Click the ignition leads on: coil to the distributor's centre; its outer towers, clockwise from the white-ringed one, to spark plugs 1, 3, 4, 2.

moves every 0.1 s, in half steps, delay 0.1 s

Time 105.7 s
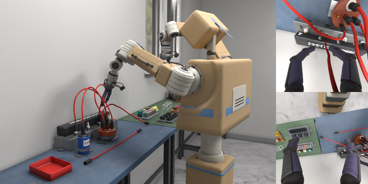C509 R543533624500600500437500422126t500426646i500574647e600465619 L453568594467593518477510403038t500527646i500473646e494498531

L570488507e521480507
L570494507e525478507
L568498507e523484509
L568498507e527486512
L562498506e527488512
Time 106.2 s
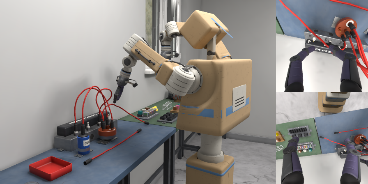C509 R543533624500600500437500422126t500426646i500574647e600465619 L471565597467593517477510403038t500527646i500473646e499492532

L550498505e521494511
L530498502
L512498498
hold
hold
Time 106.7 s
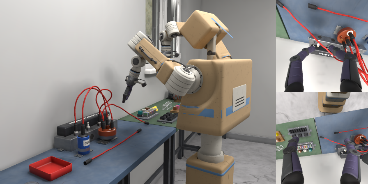C509 R543533625500600500437500422126t500426646i500574647e600465619 L482565599467593517477510403038t500527646i500473646e504489533

hold
hold
B500499500
B502490500
B505476500
B507462500
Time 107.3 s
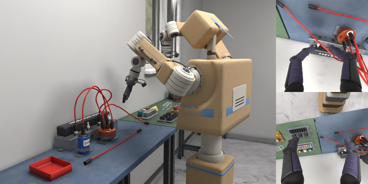C509 R543533625500600500437500422126t500426646i500574647e601465620 L482565599468593518477510403038t500527646i500473646e504489535

B509453500
B510448500
B510448499
B509453499
B507465500
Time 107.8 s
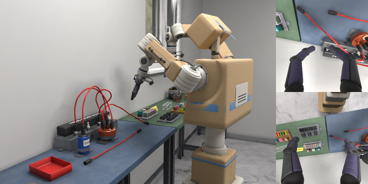C509 R556533649500600500437500422126t500426646i500574647e613465643 L495565623467593517477510403038t500527646i500473646e517490558

B504478500
hold
hold
hold
hold
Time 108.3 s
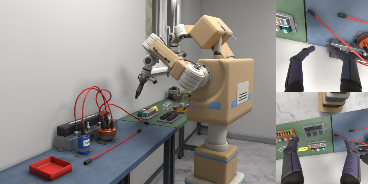C509 R561533657500600500437500422126t500426646i500574647e618465651 L500565632467593518477510403038t500527646i500473646e521489566

hold
hold
hold
hold
L509506495510498489500
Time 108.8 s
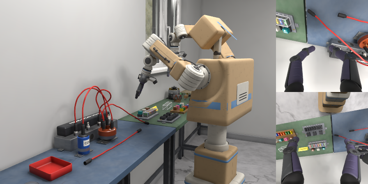C509 R561533658500600500437500422126t500426646i500574647e618465652 L500565632467593517477510403038t500527646i500473646e522489567

L517518496519496478500
L519528494523494475500
L519534496524492473500
L521538497524494473500
L521542497523494475500
